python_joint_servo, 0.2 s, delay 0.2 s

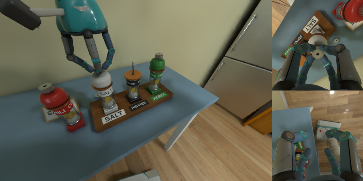R joints 77 109 -70 132 -71 84 76, 296 -413 1124, -1 0 -100, -80 59 1, 49, tips 0 -31 123, 32 0 123, 0 32 123, -32 0 123. L joints 89 30 -81 102 -89 82 -167, 386 31 1022, 0 -1 -100, -24 97 0, 19, tips 0 16 122, 16 0 122, 0 -16 122, -17 0 122. Torso joints 530. Base. Head -13 42. Camera 158 -18 1131, 73 -16 -67, -22 -98 0
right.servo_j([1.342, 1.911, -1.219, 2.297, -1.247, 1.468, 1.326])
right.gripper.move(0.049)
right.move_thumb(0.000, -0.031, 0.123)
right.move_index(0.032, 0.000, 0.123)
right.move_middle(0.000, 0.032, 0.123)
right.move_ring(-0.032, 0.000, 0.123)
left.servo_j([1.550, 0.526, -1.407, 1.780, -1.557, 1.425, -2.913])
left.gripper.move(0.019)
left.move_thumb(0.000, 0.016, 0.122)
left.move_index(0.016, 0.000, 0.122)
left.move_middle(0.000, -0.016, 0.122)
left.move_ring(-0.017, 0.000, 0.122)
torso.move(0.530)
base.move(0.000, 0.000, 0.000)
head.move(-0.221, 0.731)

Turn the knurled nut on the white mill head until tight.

right.gripper.move(0.050)
left.servo_j([1.554, 0.522, -1.410, 1.778, -1.556, 1.431, -2.708])
left.gripper.move(0.026)
left.move_thumb(0.000, 0.020, 0.122)
left.move_index(0.020, 0.000, 0.123)
left.move_middle(0.000, -0.021, 0.123)
left.move_ring(-0.021, 0.000, 0.123)
head.move(-0.222, 0.729)
